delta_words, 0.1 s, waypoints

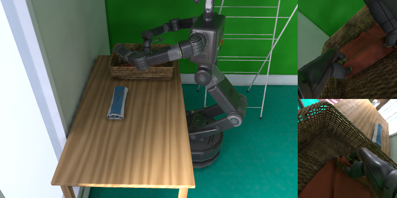R -2 1014 1722, 1 98 21, -3 21 -98, 2, tips 17 41 122, 21 60 126, 4 57 125, -13 53 123, -28 54 110. L -184 1014 1728, 1 99 12, -3 12 -99, 3, tips 18 -41 123, 21 -60 126, 4 -58 125, -13 -54 122, -28 -54 109. Base. Camera 1080, 0 62 78, 100 0 0

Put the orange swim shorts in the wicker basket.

R down 20 near 12 tipaway 1 close 2t502526487i499480492m501493496r501498499l500500500 L down 20 near 12 tipaway 0 close 3t501475488i499520492m500508496r500502499l500499500 B500499500
